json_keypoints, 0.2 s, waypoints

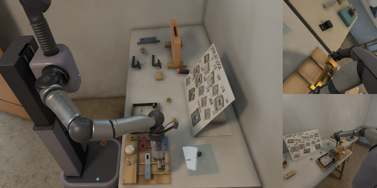R 521 -349 866, 0 8 -100, 1 -100 -8, 76, tips 13 -4 105, 20 84 105, 5 84 105, -9 35 47. Base. Camera 525 -853 1778, -8 71 -70, 100 2 -9
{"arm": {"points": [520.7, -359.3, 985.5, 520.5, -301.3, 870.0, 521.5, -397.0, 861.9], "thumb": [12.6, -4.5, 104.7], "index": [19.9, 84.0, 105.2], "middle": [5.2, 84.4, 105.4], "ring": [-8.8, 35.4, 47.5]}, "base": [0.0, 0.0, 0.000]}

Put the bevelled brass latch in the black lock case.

{"arm": {"points": [514.2, -300.3, 1005.0, 513.1, -248.9, 889.2, 513.1, -329.8, 881.8], "thumb": [13.4, 11.3, 106.5], "index": [19.1, 73.5, 106.9], "middle": [5.2, 77.2, 106.1], "ring": [-8.7, 35.0, 48.1]}}
